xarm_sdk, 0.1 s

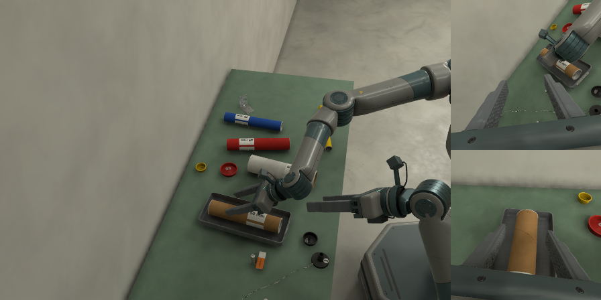R 870 47 88, 75 -26 -61, -38 -92 -8, 72. L 651 279 371, 73 -42 -53, -68 -54 -50, 65. Base. Camera 845 881 1208, 3 -70 -72, -100 3 -7
right.set_servo_cartesian([870.3, 47.1, 87.8, -172.9, -52.1, -28.2])
right.set_gripper_position(480)
left.set_servo_cartesian([650.8, 278.8, 371.0, -136.8, -43.2, -84.0])
left.set_gripper_position(435)
base.move(0.0, 0.0, 0.0)

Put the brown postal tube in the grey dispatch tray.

right.set_servo_cartesian([836.2, 59.3, 145.7, -173.1, -51.9, -28.2])
left.set_servo_cartesian([650.4, 278.9, 371.2, -136.8, -43.2, -83.9])
base.move(0.1, 0.0, 0.0)
